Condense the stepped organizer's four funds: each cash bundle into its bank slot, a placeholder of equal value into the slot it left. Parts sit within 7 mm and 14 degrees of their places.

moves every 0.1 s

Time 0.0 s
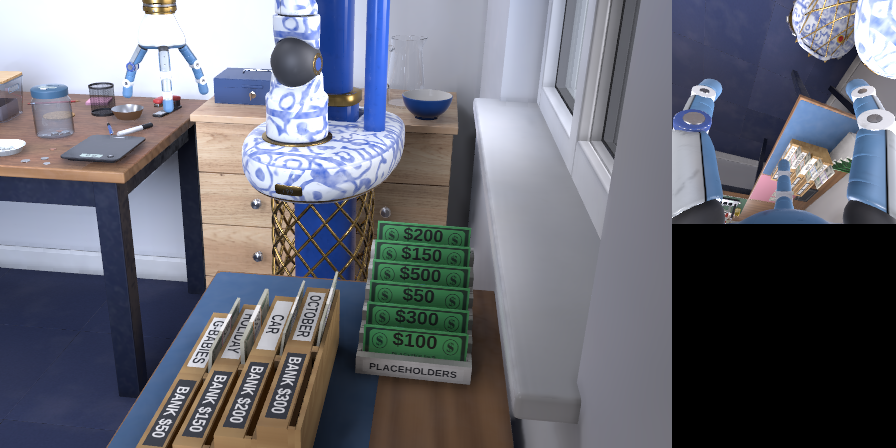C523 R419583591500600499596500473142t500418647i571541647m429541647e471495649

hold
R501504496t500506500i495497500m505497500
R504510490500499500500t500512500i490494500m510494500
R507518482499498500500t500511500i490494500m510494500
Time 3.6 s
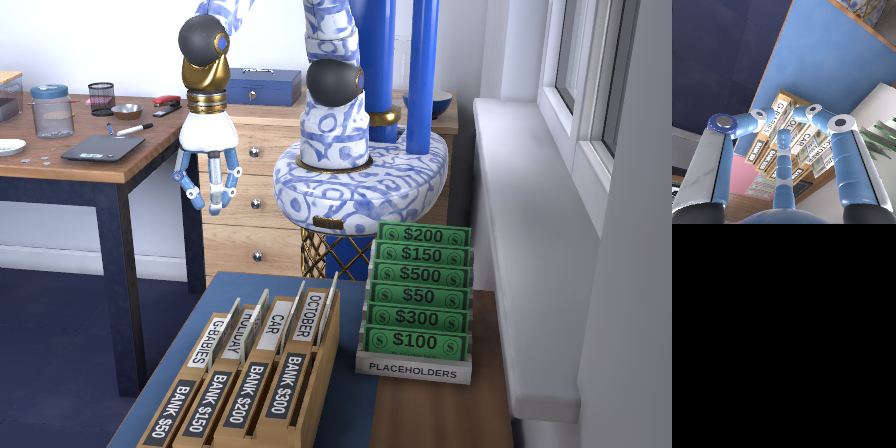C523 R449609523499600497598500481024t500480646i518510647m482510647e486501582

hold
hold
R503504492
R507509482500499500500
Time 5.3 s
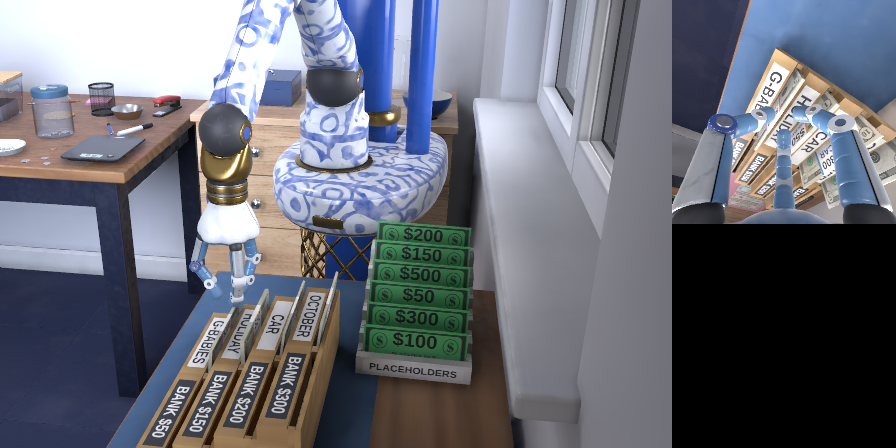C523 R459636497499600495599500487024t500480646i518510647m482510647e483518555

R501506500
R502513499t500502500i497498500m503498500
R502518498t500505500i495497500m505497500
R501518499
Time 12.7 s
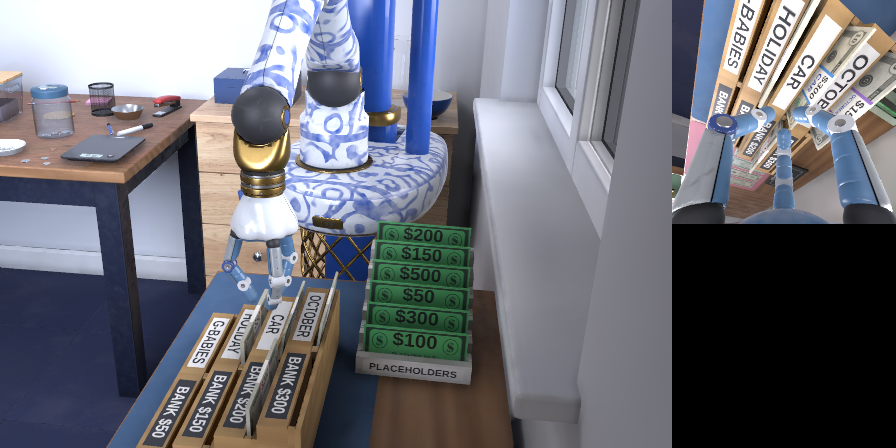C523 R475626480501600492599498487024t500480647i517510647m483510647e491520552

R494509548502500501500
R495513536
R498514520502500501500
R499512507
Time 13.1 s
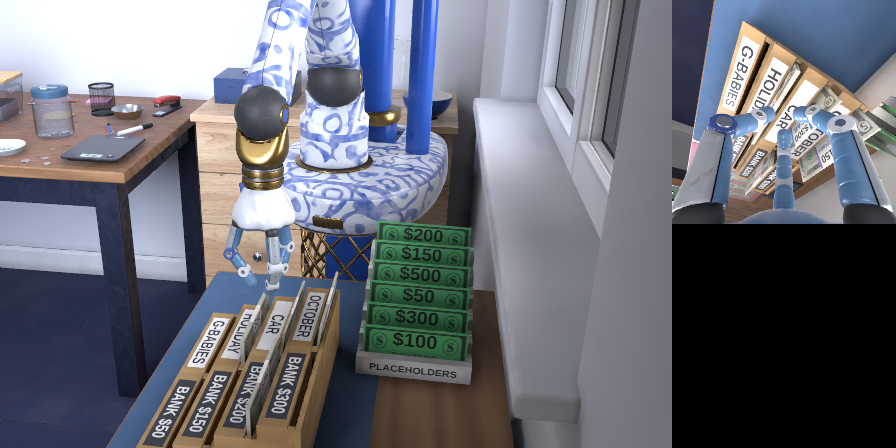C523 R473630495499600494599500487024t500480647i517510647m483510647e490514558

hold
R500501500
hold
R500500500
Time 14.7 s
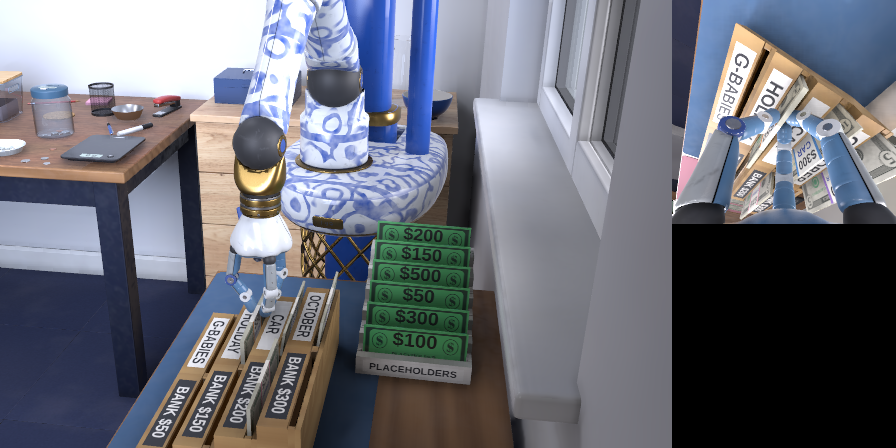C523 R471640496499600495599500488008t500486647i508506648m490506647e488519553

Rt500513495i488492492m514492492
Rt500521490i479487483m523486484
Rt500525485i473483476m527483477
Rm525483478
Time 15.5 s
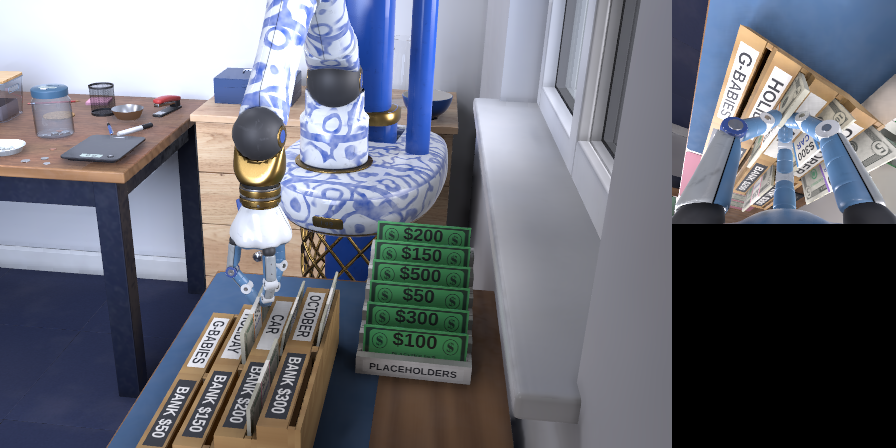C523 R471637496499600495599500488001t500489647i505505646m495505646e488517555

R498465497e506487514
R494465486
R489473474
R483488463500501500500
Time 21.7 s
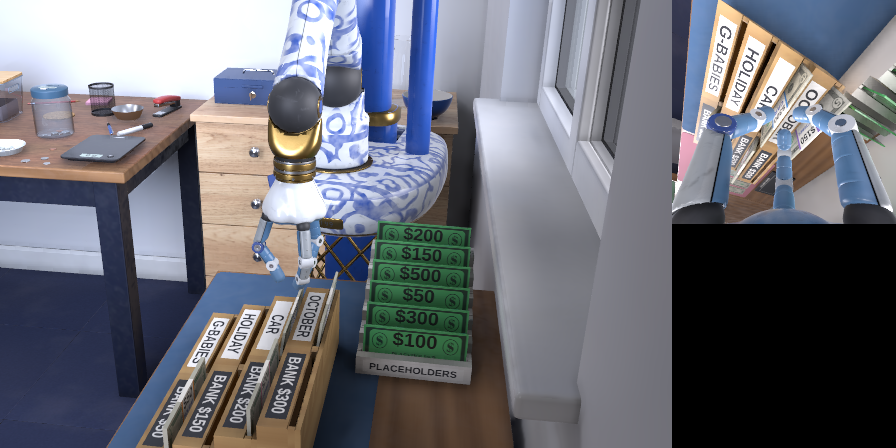C523 R484626492498600494599501487025t500479646i518510647m482511646e496513559

R506503507501500499500
hold
hold
R500500500
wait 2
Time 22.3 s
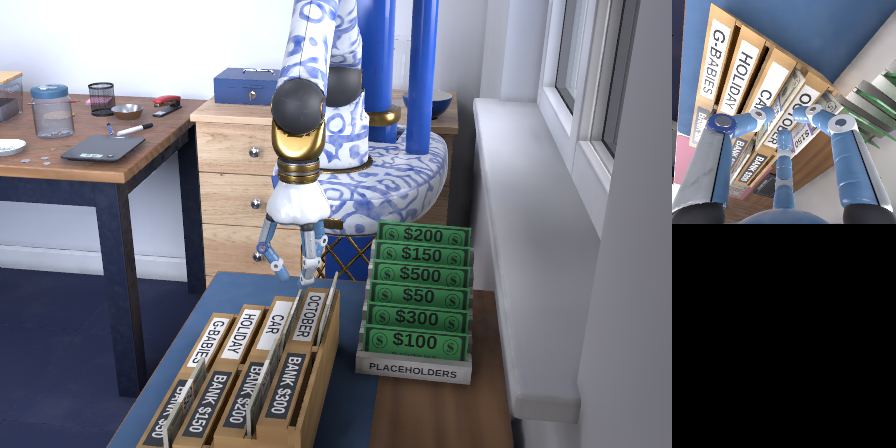C523 R485627494499600495599500487025t500479646i518510647m482511646e496513560

R501506500
R502512499t500502500i498499500m501499500e504505493
R502516499t500504500i496498500m503498500
R502517500t500504500
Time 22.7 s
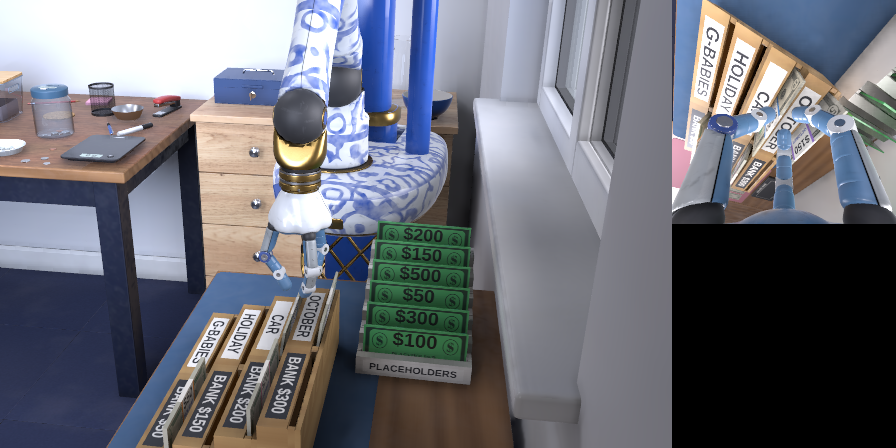C523 R486631494499600495599500487022t500481646i516509647m483510646e497515557

R500514500t500504500i496497500m504498500
R500509500t500504500i496497500m504498500
R500504500t500504500i496497500m504498500
Rt500504500i495498500m504497500
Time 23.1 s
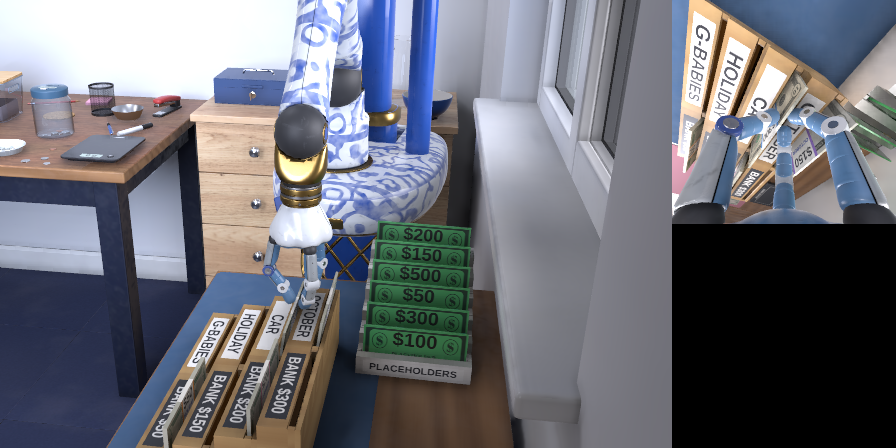C523 R486635493499600495599500487011t500486646i511506647m488508646e497517555

Rt500504500i495498500m504497500
R500500500t500499500i495497500m504497500
Rt500499500i495497500m504497500
Ri500499500m505497500
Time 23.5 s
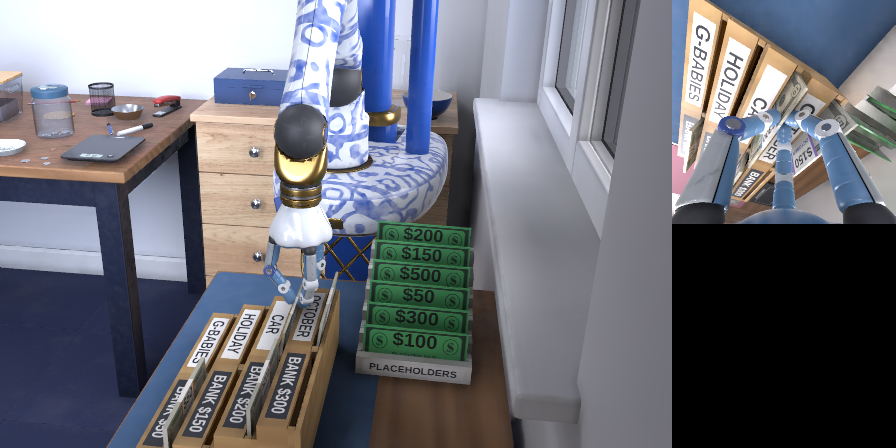C523 R486635493499600495599500487005t500486647i507504647m492505647e497517555

Ri501500499m505497500
Rt500509496i488493493m510494493
R500499500t500517491i477487484m520489484
R500491500t500523485i470483475m526485475
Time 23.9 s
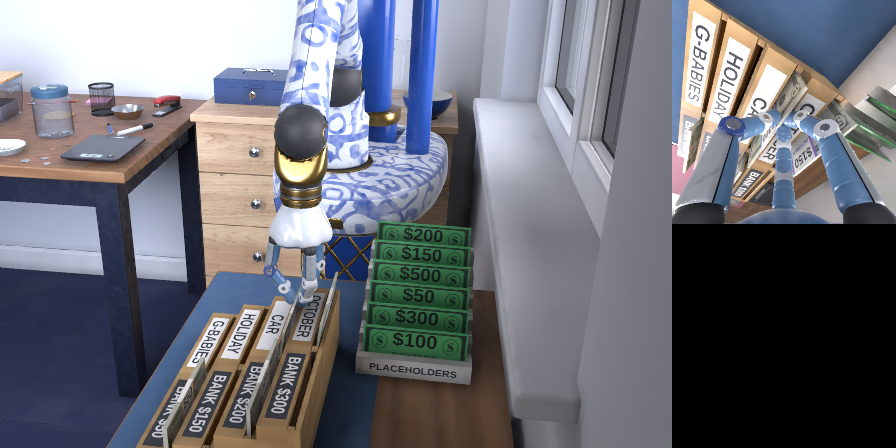C523 R486635493499600495599500487001t500488646i505503646m494503646e497517555

R500480500t500522486i472484476m526485477
R500468500
R500460497500500499500
R501457487500500498500
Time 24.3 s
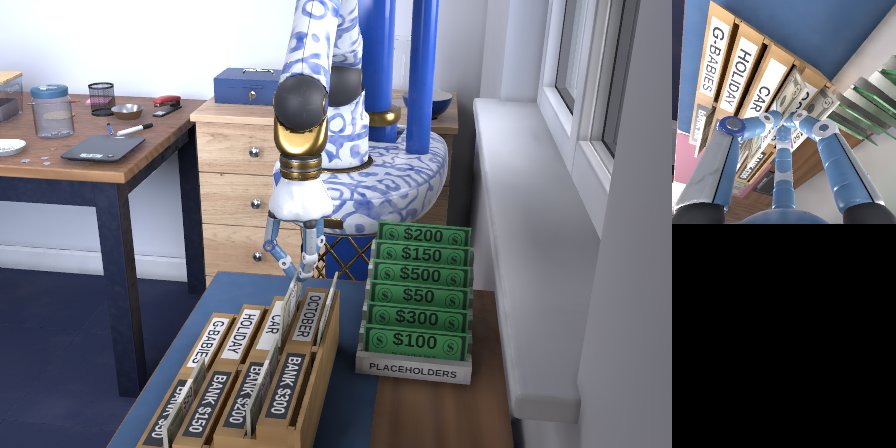C523 R486623493500600495599500487000t500489645i505503646m495503646e497511561

R502460475500500498500
R505473461500500497500
R506487452
R506494447499500498500
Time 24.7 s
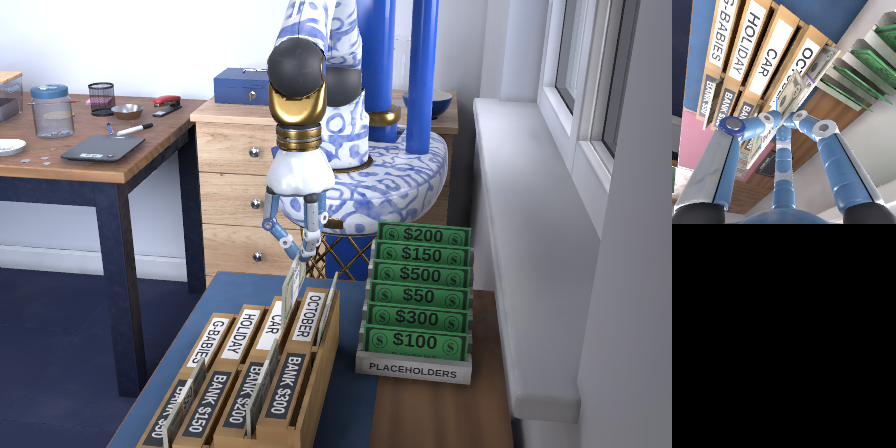C523 R488610478503600495599496487000t500489645i505503646m495503646e496516556

R506496446499500497500
R506499447499500497500
R506505449499500497500
R505519463
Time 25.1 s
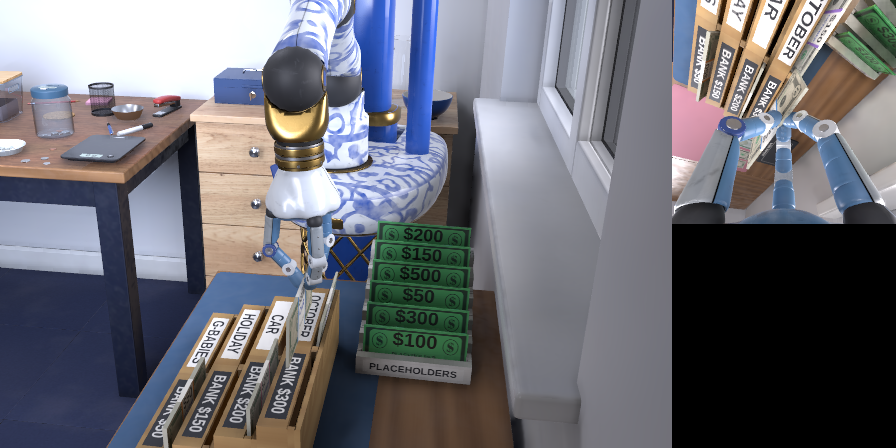C523 R491610455507600495599493487000t500489645i505503646m495503646e494536539

R502530479498500498500
R501527490
R500518496
R500508499
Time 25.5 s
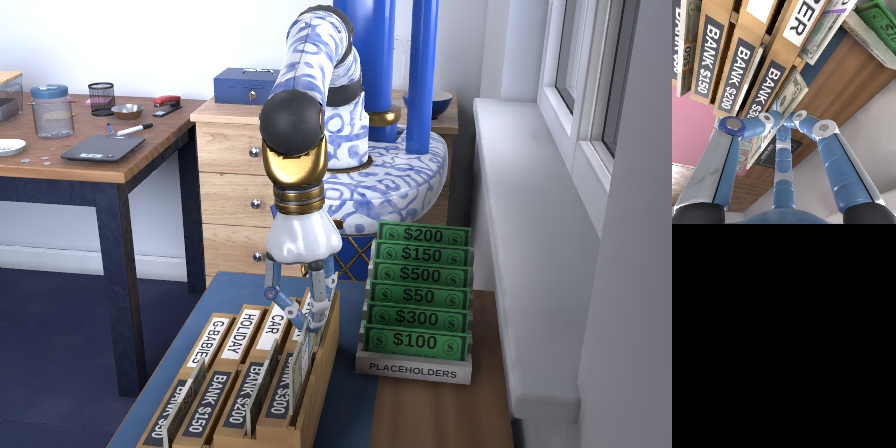C523 R492620449509599494599491487000t500489645i505503646m495503646e493547534

hold
hold
hold
hold
R500501501
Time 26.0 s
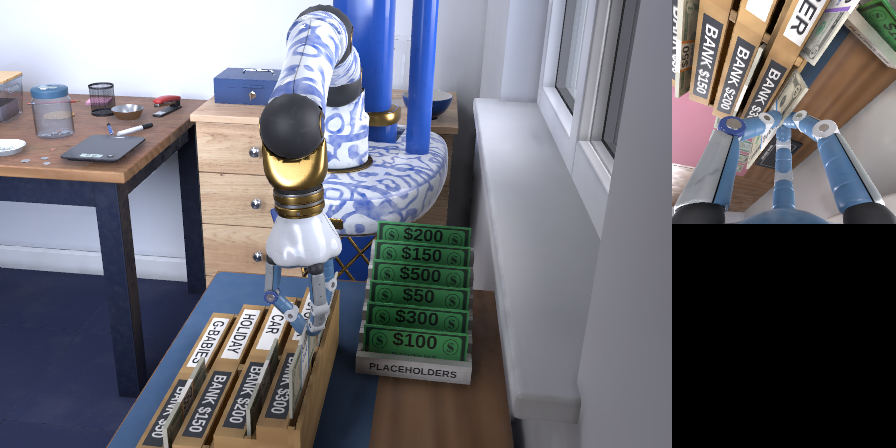C523 R492621449509599493599491487000t500489645i505503646m495503646e493546534

R500503501
R500505500500499499500
R500505500
R500505500
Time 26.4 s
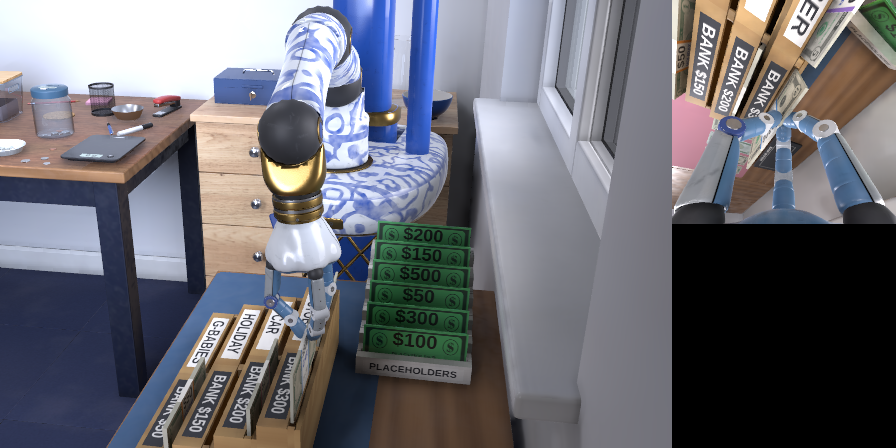C523 R492622450509599493599490488000t500489645i505503646m495503646e493547534

R500505500
R500506500
R500506500
R500505500
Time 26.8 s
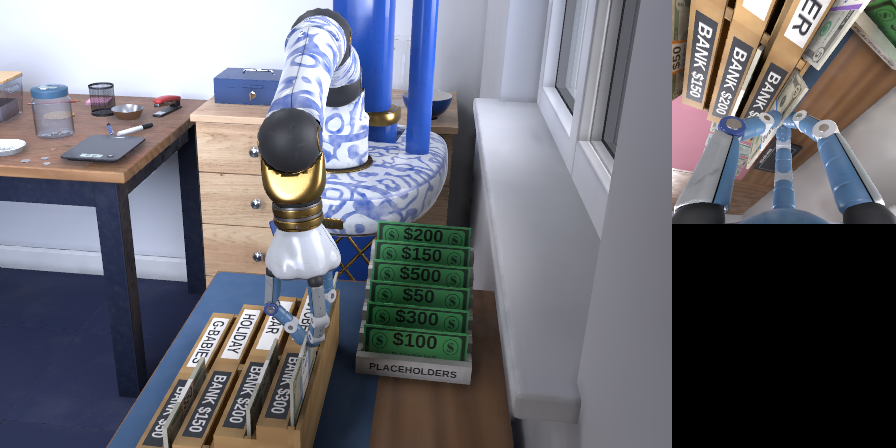C523 R492625449510599493599490488000t500489645i505503646m495503646e493548533

R500505500
R500505500
R500505500
R500505500
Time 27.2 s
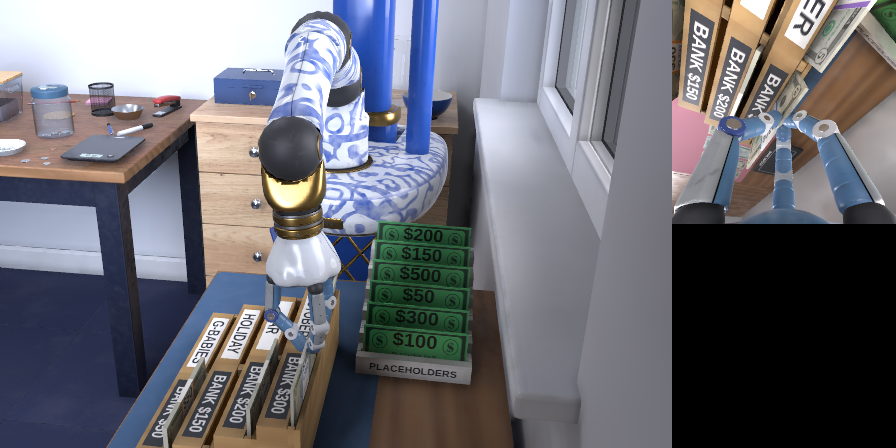C523 R492628449510599494599490488000t500489645i505503646m495503646e493549533

R500505500
R500505500
R500505500
R500505501
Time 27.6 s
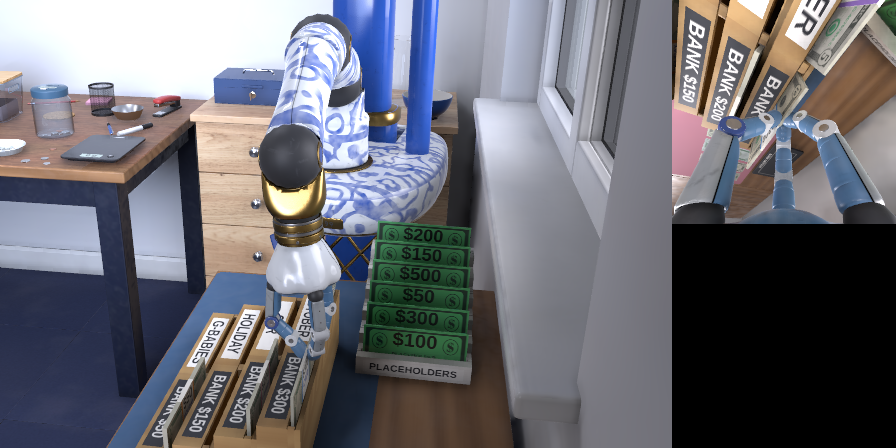C523 R492630449510599493599490488000t500489645i505503646m495503646e493550533

R500503501
hold
hold
Rt500512493i483490488m515491489
R499500500t500501499i498499499m502499499
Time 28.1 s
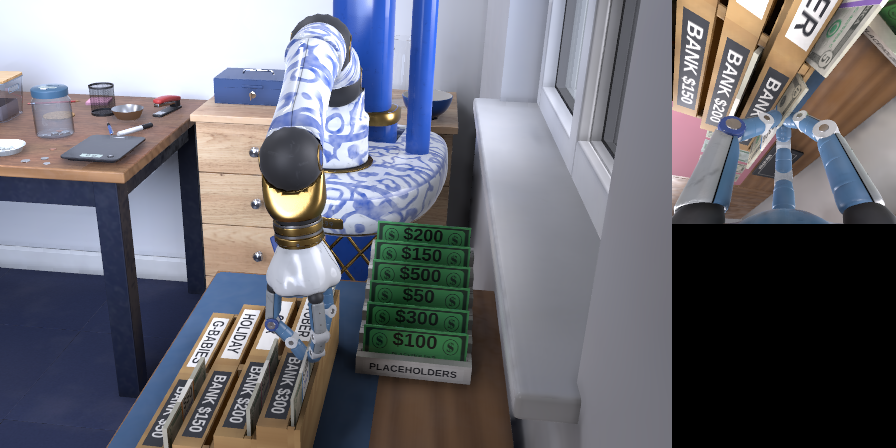C523 R492631450509599493599490488000t500488646i505503646m494503646e493550533

Rt500499500i501500500m499500500
Rt500499500i501501500m499501500
Rt500499499i501501499m499501499
Rt500498499i502501499m499501499
Rt500491500i510505500m491505500
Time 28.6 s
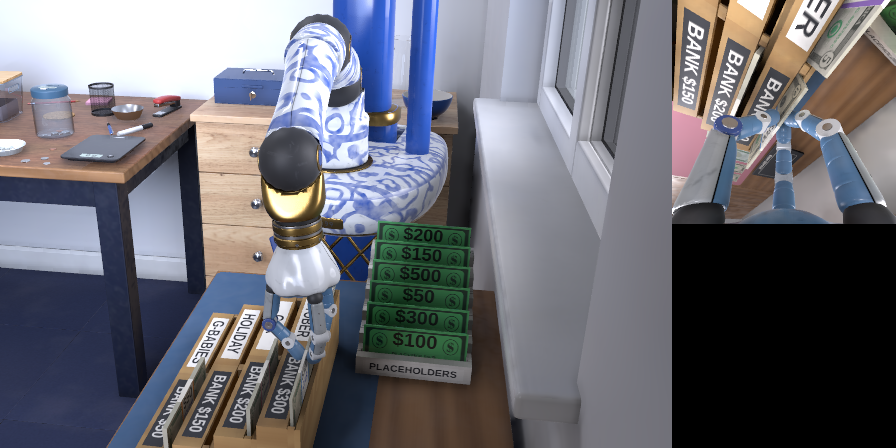C523 R492631450509599493599490488005t500485645i507505646m492504646e493550533

R500495500t500490501i510505501
R501485500t500494501i509505501m492505501
R502477509500500501500t500500501e507479507
R504474526501500502500t500503500
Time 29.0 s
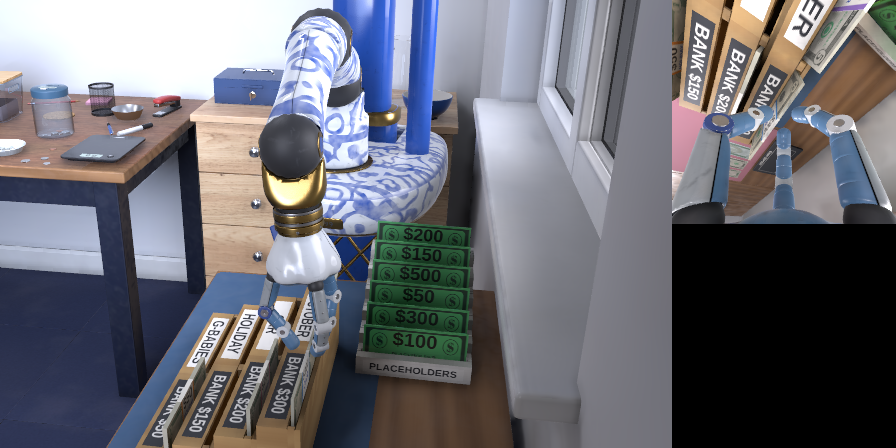C523 R492627450509599493599490488024t500477646i516509647m484509646e494546534

R507476541501500503500t500502500
R508482550501500504500t500501500
R509489553501501504500
R510493555501501503500
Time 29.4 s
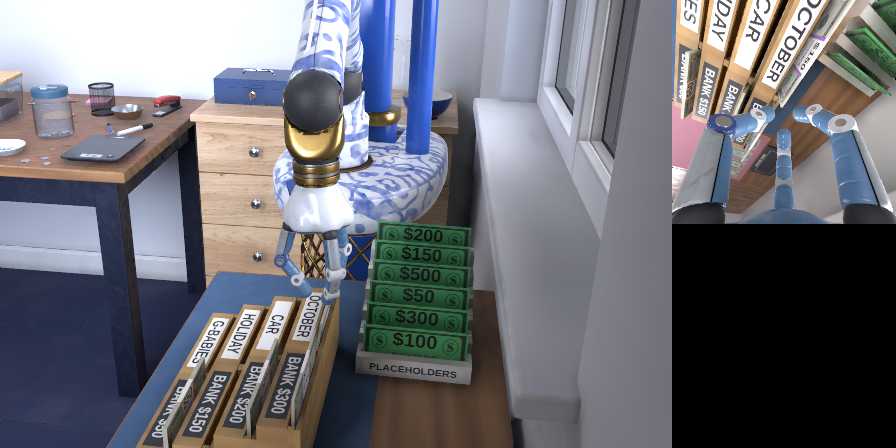C523 R495618470504600493599495487025t500479646i518510647m482510647e499522549

R508497552502500503500
R507503547502500503500
R506509537502500503500
R504512520
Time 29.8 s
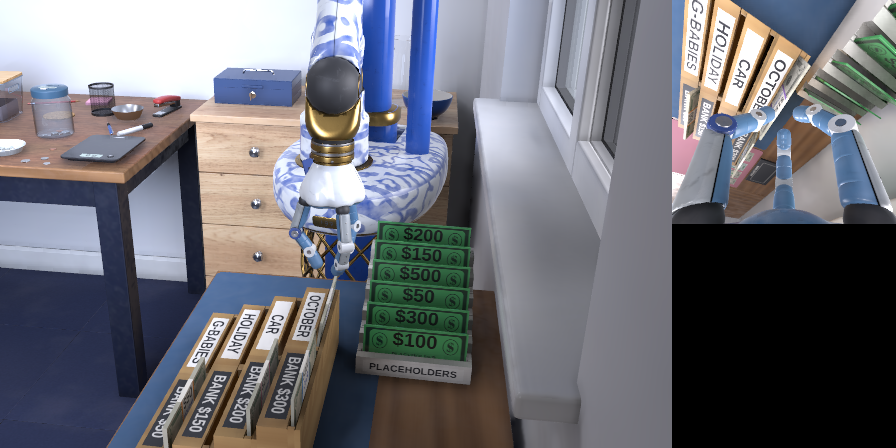C523 R498619490500600494599499487025t500479646i518510647m482510647e501511562

R502511507
hold
hold
hold
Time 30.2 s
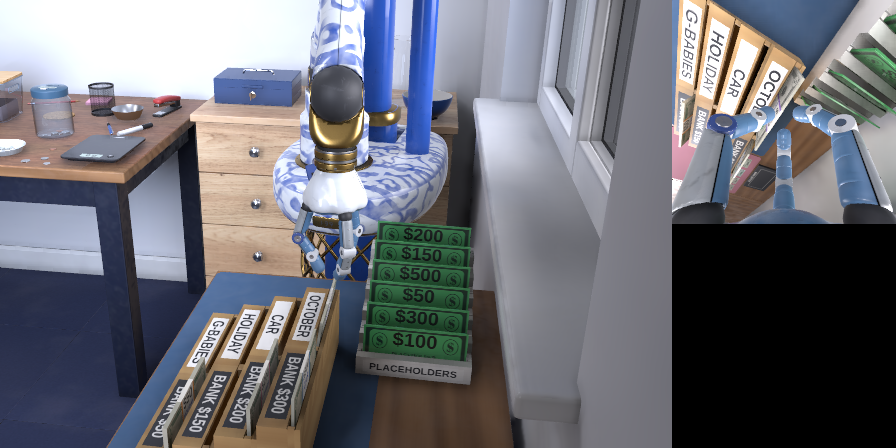C523 R499621492499600495599500487025t500479646i518510647m482510647e502511561

hold
hold
hold
hold
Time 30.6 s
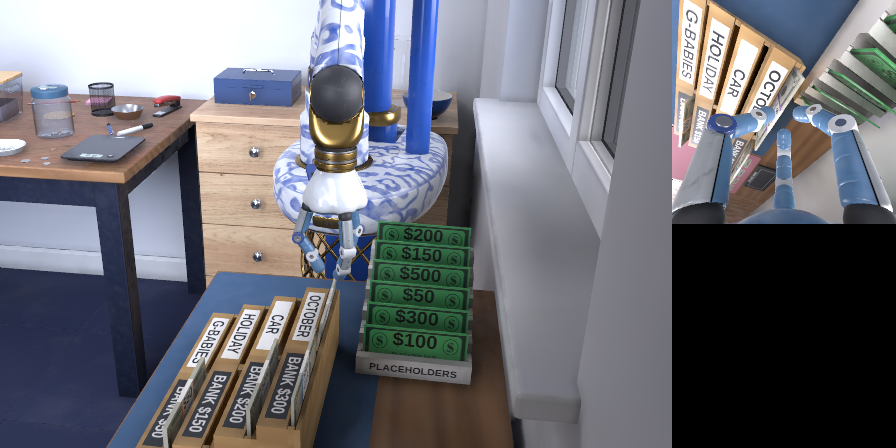C523 R499621492499600495599500487025t500479646i518510647m482510647e502511561

R500507500
R501513500499499501500t500502500i497498500m503498500
R501517500t500504500i495497500m504497500e505506493
R501516500t500504500m505497500e504507492
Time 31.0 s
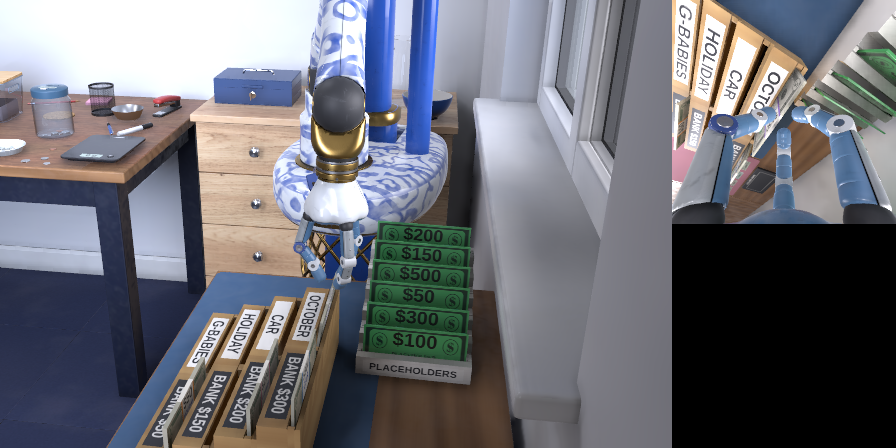C523 R499626492499600495599501488020t500481646i516509647m484509647e503513559

R500513500t500504500i495497500m505497500e502506494
R500509500t500504500i495497500m505497500
Rt500504501i495497500m505497500
Rt500504500i495497499m505497499
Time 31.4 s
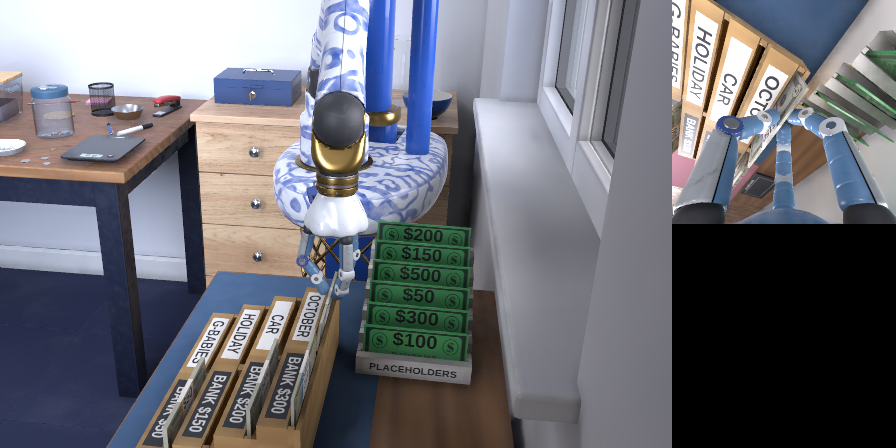C523 R499630492498600495599501488010t500486646i511506647m489506647e503515557

Rt500505500i495497500m505497500
Rt500500499i495497499m505497499
R500500500t500505498i494497497m506497497
Rt500514492i484491488m516491488
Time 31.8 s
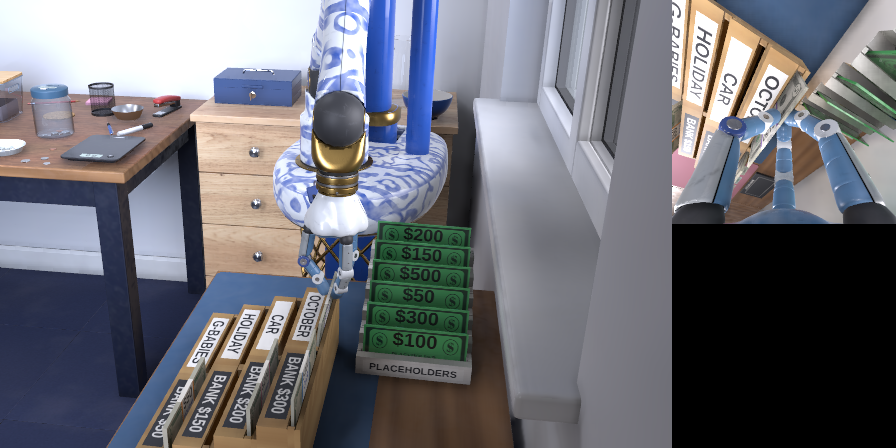C523 R499630492498600494599501488003t500487647i507504648m493504648e503515557

Rt500522487i476486479m524486479
Rt500523486i474484477m526484477
R500498500t500523486
R500491500
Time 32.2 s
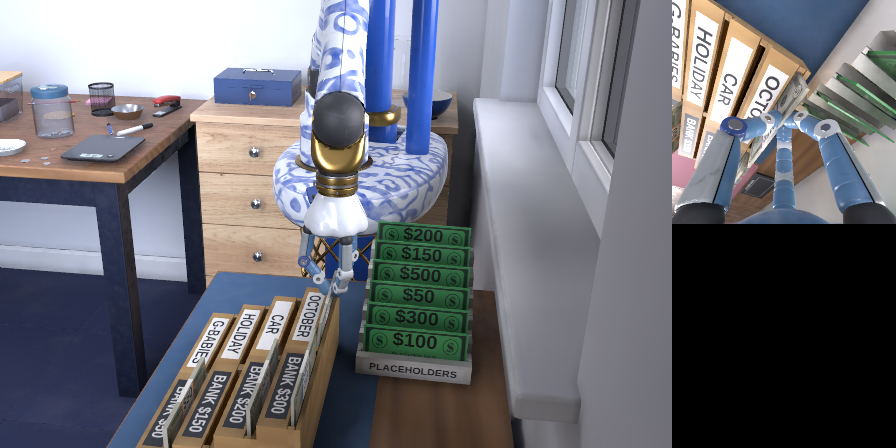C523 R499630492498600494599501488000t500489646i505503645m495503646e503515557

R500482500
R500470500500500499500
R499462499
R493457493500500499500
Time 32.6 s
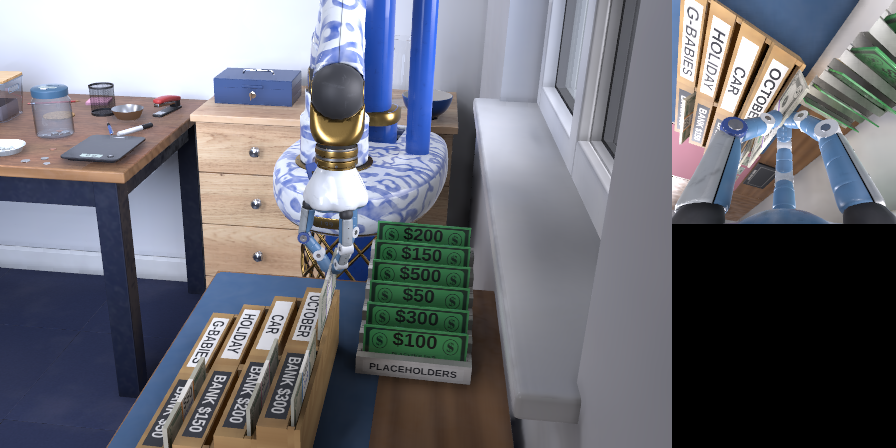C523 R499618491499600494599500488000t500490646i505503645m495503646e502510563

R487460485500500499500
R478478474500500498500
R471499466500500498500
R467512461500500498500
